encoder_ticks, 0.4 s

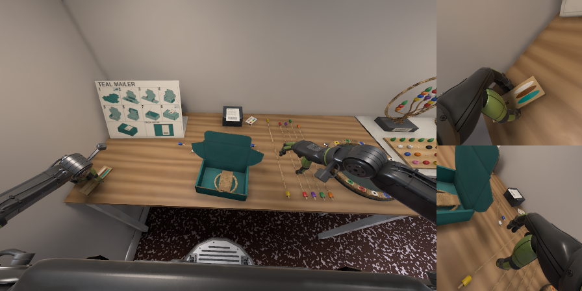R joints 11 75 -22 126 60 -45 16, 420 -265 944, 15 8 -99, 86 49 17, 72, tips 14 3 124, 24 90 125, 6 90 125, -10 40 66, -22 39 59. L joints 3 73 -25 95 29 -71 98, 388 576 815, 2 1 -100, -30 -95 -2, 45, tips 15 -11 124, 24 -71 126, 6 -71 125, -10 -40 59, -21 -40 54. Torso joints 453. Base. Head 2 50. Camera 98 3 1417, 64 2 -77, 4 -100 0
2169,2896,1795,3486,2729,1540,2227,72,14,3,124,24,90,125,6,90,125,-10,40,66,-22,39,59,2088,2873,1763,3126,2383,1235,3168,45,15,-11,124,24,-71,126,6,-71,125,-10,-40,59,-21,-40,54,453,0,0,2048,2071,2617

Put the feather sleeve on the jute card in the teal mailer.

2169,2897,1795,3486,2729,1540,2227,72,15,3,124,24,90,125,6,90,125,-10,40,66,-22,39,59,2073,2961,1806,3196,2464,1198,3172,30,16,-25,123,23,-64,124,6,-65,123,-10,-41,57,-21,-41,52,453,0,0,2048,2071,2618
